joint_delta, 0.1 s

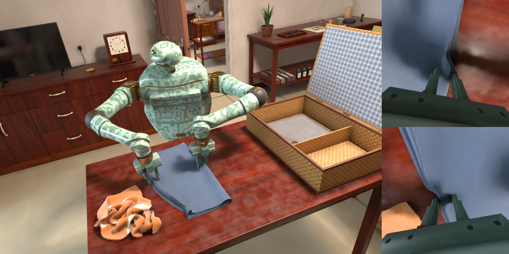R joints 107 28 -97 86 123 -95 62, 586 -118 795, -2 9 -100, -40 91 9, 31. L joints 113 33 -104 109 116 -88 121, 510 109 795, 3 -6 -100, -35 93 -7, 26. Torso joints 168. Base. Camera 1505 113 1596, -86 -3 -51, 3 99 -10

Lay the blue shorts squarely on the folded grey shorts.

R498501503502501504499494 L498496500497499501501495 B500500500
